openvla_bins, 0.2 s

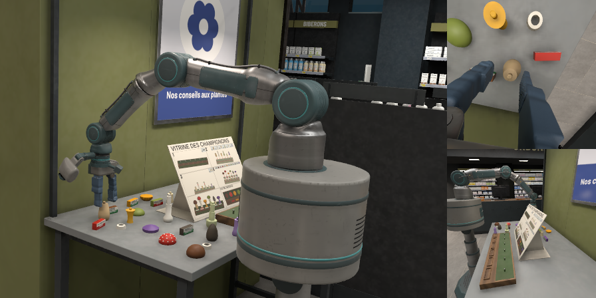R -436 189 1654, -7 98 17, -56 10 -83, 51. Base. Camera 569, 7 -98 -17

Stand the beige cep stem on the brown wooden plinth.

126 146 131 128 128 128 144 128 128 128
